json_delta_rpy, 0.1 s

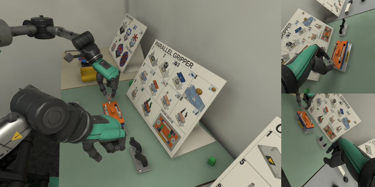R 421 -272 981, 0 0 -100, 87 50 0, 7, tips 15 31 124, 15 63 125, 7 44 74, -10 40 66, -21 39 60. L 489 53 929, 0 -1 -100, -72 70 -1, 10, tips 15 -29 124, 15 -63 126, 7 -44 63, -10 -42 56, -22 -41 51. Base. Camera 406 -577 1342, 27 79 -55, 95 -31 2

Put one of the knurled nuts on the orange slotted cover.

{"right": {"grip": 0.07}, "left": {"position": {"x": -0.2, "y": 0.1, "z": -1.2}, "rotation": {"roll": -0.3, "pitch": -0.4, "yaw": 0.0}, "grip": 0.00}}
